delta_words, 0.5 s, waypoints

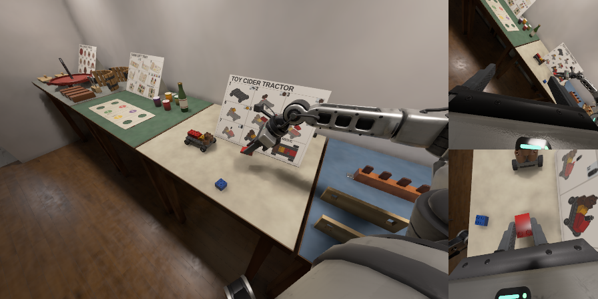R 93 362 432, -53 82 23, 40 0 92, 30. L -498 81 -3, 17 44 88, 91 -40 2, 110. Base. Head -26 40. Camera 453, 0 65 76, 100 0 0

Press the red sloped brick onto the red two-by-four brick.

R left 154 up 13 away 104 cw 6 close 10 B500500500 E500500
